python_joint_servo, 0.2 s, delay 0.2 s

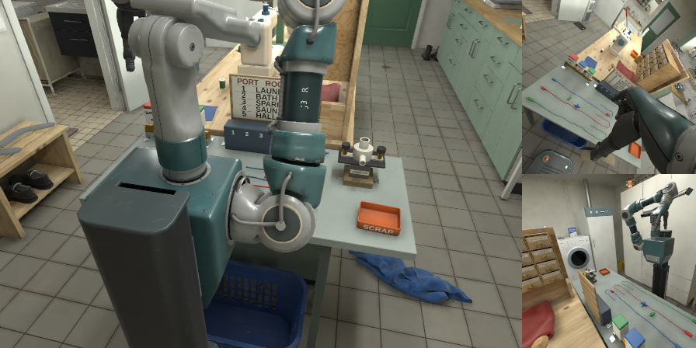R joints 153 3 -78 90 117 -103 93, 270 161 1336, 0 0 -100, 100 0 0, 72, tips 15 -12 123, 15 105 124, 6 43 75, -10 40 69, -21 38 63. Torso joints 660. Base. Camera -380 -223 1558, 80 18 -58, 22 -97 0
arm.servo_j([2.678, 0.054, -1.353, 1.568, 2.044, -1.790, 1.618])
arm.gripper.move(0.072)
arm.move_thumb(0.015, -0.012, 0.123)
arm.move_index(0.015, 0.105, 0.124)
arm.move_middle(0.006, 0.043, 0.075)
arm.move_ring(-0.010, 0.040, 0.069)
arm.move_little(-0.021, 0.038, 0.063)
torso.move(0.660)
base.move(0.000, 0.000, 0.000)

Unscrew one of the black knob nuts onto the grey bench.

arm.servo_j([2.637, 0.144, -1.394, 1.673, 2.020, -1.788, 1.664])
arm.gripper.move(0.048)
arm.move_thumb(0.015, 0.003, 0.124)
arm.move_index(0.015, 0.085, 0.125)
arm.move_ring(-0.010, 0.040, 0.067)
arm.move_little(-0.021, 0.039, 0.060)
